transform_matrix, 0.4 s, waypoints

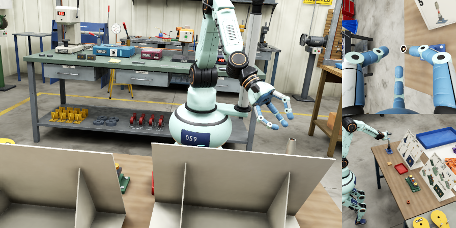R 495 332 249, 49 66 -57, -34 -47 -82, 43, tips 0 -30 147, 26 15 146, -26 15 147. Base. Camera 1483 193 561, -93 -21 -32, -24 97 6
matrix: 0.806 -0.336 0.487 0.495 -0.592 -0.465 0.658 0.332 0.006 -0.819 -0.574 0.249; gripper: 0.043; thumb: 0.000 -0.030 0.147; index: 0.026 0.015 0.146; middle: -0.026 0.015 0.147
base: 0.000 0.000 0.000

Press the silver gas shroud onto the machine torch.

matrix: 0.809 -0.348 0.474 0.477 -0.588 -0.472 0.657 0.311 -0.006 -0.810 -0.586 0.269; gripper: 0.044; index: 0.026 0.014 0.146
